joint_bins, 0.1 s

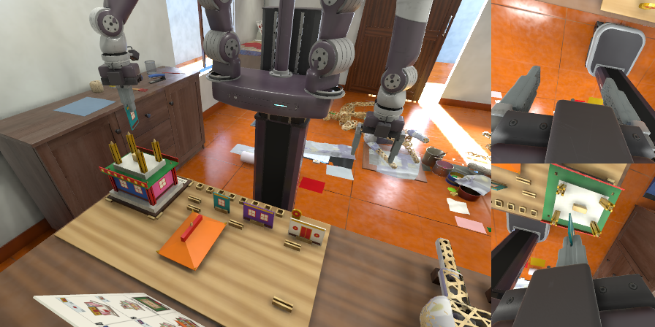R joints 23 7 31 97 1 45 -51, 393 -331 1092, 0 1 -100, 45 -89 0, 2. L joints 61 -1 46 126 2 8 -63, 165 375 983, 1 1 -100, 0 -100 -1, 94. Torso joints 800. Base. Camera 893 280 1384, -75 -33 -58, -41 91 1

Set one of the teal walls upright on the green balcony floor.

136 135 126 121 128 130 143 1 128 128 128 128 128 128 128 255 128 128 128 128
